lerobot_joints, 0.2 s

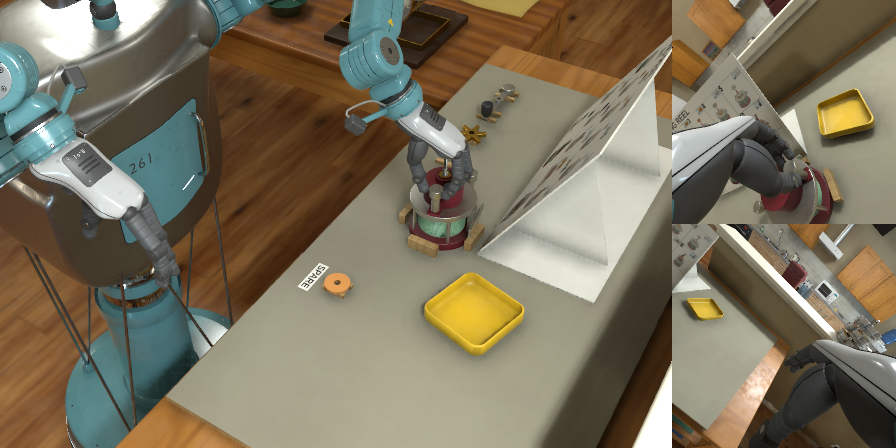R joints 141 69 -83 119 -85 98 -130, 433 -305 316, 0 0 -100, 100 0 0, 96, tips 15 -12 123, 21 106 124, 4 106 125. L joints 135 29 -121 106 76 -70 94, 574 155 135, 0 0 -100, -96 -29 0, 19, tips 16 -30 125, 24 -64 125, 6 -64 126. Torso joints 223. Base. Camera 993 -702 944, -42 60 -68, 83 55 -3
{"right_j1.pos": 141.1, "right_j2.pos": 69.2, "right_j3.pos": -82.7, "right_j4.pos": 118.5, "right_j5.pos": -84.6, "right_j6.pos": 98.0, "right_j7.pos": -130.2, "right_grip.pos": 100, "right_thumb_x.pos": 15.0, "right_thumb_y.pos": -12.0, "right_thumb_z.pos": 123.1, "right_index_x.pos": 21.2, "right_index_y.pos": 105.6, "right_index_z.pos": 124.3, "right_middle_x.pos": 4.0, "right_middle_y.pos": 106.3, "right_middle_z.pos": 125.3, "left_j1.pos": 135.1, "left_j2.pos": 29.4, "left_j3.pos": -121.2, "left_j4.pos": 105.8, "left_j5.pos": 76.3, "left_j6.pos": -69.9, "left_j7.pos": 94.4, "left_grip.pos": 20, "left_thumb_x.pos": 15.8, "left_thumb_y.pos": -29.8, "left_thumb_z.pos": 124.9, "left_index_x.pos": 23.8, "left_index_y.pos": -64.1, "left_index_z.pos": 124.9, "left_middle_x.pos": 5.6, "left_middle_y.pos": -63.7, "left_middle_z.pos": 125.9, "t1.pos": 222.7, "forward.pos": 0.0, "left.pos": 0.0, "turn_left.pos": 0.0}

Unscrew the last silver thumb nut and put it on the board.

{"right_j1.pos": 141.0, "right_j2.pos": 69.2, "right_j3.pos": -82.8, "right_j4.pos": 118.5, "right_j5.pos": -84.7, "right_j6.pos": 97.9, "right_j7.pos": -130.3, "right_grip.pos": 100, "right_thumb_x.pos": 15.0, "right_thumb_y.pos": -12.0, "right_thumb_z.pos": 123.1, "right_index_x.pos": 21.2, "right_index_y.pos": 105.6, "right_index_z.pos": 124.3, "right_middle_x.pos": 4.0, "right_middle_y.pos": 106.3, "right_middle_z.pos": 125.3, "left_j1.pos": 133.5, "left_j2.pos": 39.0, "left_j3.pos": -119.6, "left_j4.pos": 107.3, "left_j5.pos": 77.8, "left_j6.pos": -53.7, "left_j7.pos": 62.6, "left_grip.pos": 25, "left_thumb_x.pos": 14.8, "left_thumb_y.pos": -27.0, "left_thumb_z.pos": 123.9, "left_index_x.pos": 23.8, "left_index_y.pos": -66.1, "left_index_z.pos": 124.9, "left_middle_x.pos": 5.6, "left_middle_y.pos": -66.7, "left_middle_z.pos": 125.9, "t1.pos": 222.8, "forward.pos": -0.1, "left.pos": 0.1, "turn_left.pos": 0.0}
